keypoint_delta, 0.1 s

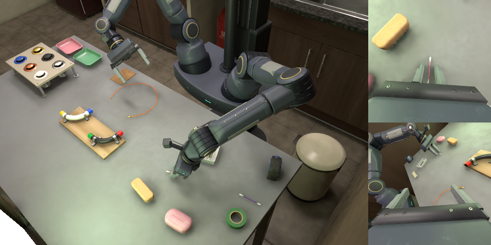R -244 736 937, 54 50 -68, -84 43 -35, 110. L -95 885 563, -46 88 12, 26 0 97, 24. Camera 901, -5 75 66, 100 7 0

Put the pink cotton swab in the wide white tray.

R500500500500500500500500500 L500501500493499478506499524
